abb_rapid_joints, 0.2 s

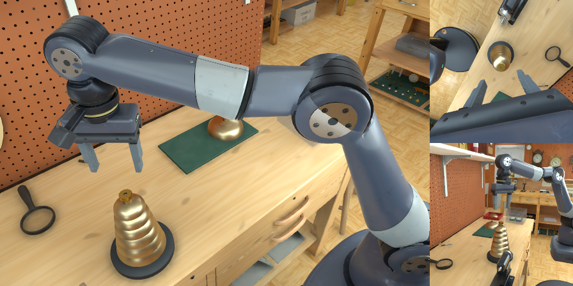R joints -43 40 35 0 104 83, 462 374 298, 2 0 -100, 64 77 1, 70. Torso joints 411. Base. Camera 29 487 715, 58 -46 -67, -63 -77 -2
MoveAbsJ [-43.0,40.2,34.9,-0.4,104.0,83.0], vmax, fine, tool0;
g_MoveTo 69.8;
Set_torso [411.3];
Set_base [0.0,0.0,0.0];

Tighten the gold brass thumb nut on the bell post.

MoveAbsJ [-43.1,40.9,31.6,-0.5,106.7,82.9], vmax, fine, tool0;
